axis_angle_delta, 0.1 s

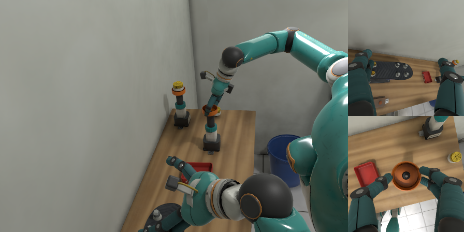R 491 -275 991, 39 -5 -92, -9 -100 2, 52, tips 0 -36 145, 12 34 146, -12 34 146. L 416 348 1189, 83 -27 -48, -3 -90 43, 126, tips 0 75 145, 12 -74 147, -12 -74 147. Base. Camera 198 722 1650, 34 -76 -55, -93 -34 -11

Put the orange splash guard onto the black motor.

right position: 0.0 0.0 -0.6; gripper: 3.8; thumb: 0.0 1.1 -0.2; index: 0.0 -0.9 -0.2; middle: 0.0 -0.9 -0.2
